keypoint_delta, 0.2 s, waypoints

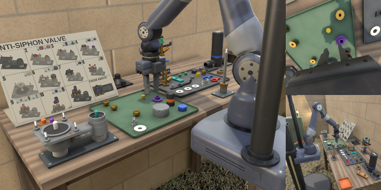R 18 381 998, 0 100 0, 79 0 62, 34. Base. Camera 443, -2 37 93, 100 4 0

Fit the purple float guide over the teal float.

R518507522502500502502499502 B500500500
